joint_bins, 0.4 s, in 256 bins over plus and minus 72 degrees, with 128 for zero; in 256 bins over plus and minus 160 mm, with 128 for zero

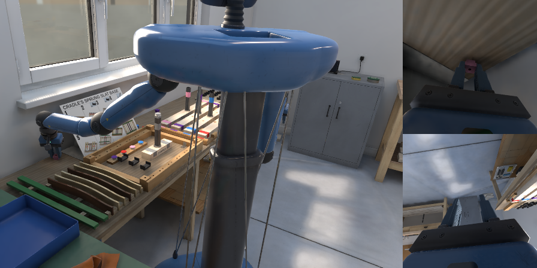R joints 40 1 140 0 -106 0, 386 -474 202, 44 -38 -81, 65 76 0, 44. L joints 52 43 45 15 -80 -65, 510 667 18, 29 -6 -96, 20 98 0, 25. Torso joints 629. Base. Camera -970 415 790, 86 -29 -41, -29 -96 7

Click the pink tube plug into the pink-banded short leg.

128 128 128 128 128 128 118 128 123 142 128 120 131 0 128 128 128 128
